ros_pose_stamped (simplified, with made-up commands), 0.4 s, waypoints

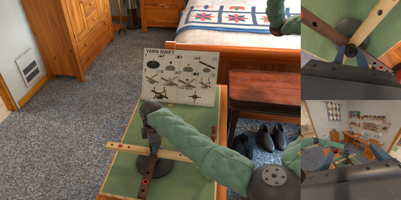R 595 -43 668, 37 93 -7, 90 -33 28, 110. L 763 525 117, 0 0 -100, -64 77 0, 34. Camera 365 1142 964, 42 -66 -62, -86 -50 -6
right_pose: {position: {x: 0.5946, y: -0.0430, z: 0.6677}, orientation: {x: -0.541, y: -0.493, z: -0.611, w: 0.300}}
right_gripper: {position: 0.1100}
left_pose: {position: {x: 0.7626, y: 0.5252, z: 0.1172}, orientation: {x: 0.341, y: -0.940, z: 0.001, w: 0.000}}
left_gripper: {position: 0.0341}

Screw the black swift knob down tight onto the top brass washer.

right_pose: {position: {x: 0.5947, y: -0.0430, z: 0.6676}, orientation: {x: -0.541, y: -0.493, z: -0.612, w: 0.300}}
left_pose: {position: {x: 0.7624, y: 0.5258, z: 0.1172}, orientation: {x: 0.266, y: -0.964, z: 0.002, w: 0.008}}
left_gripper: {position: 0.0202}
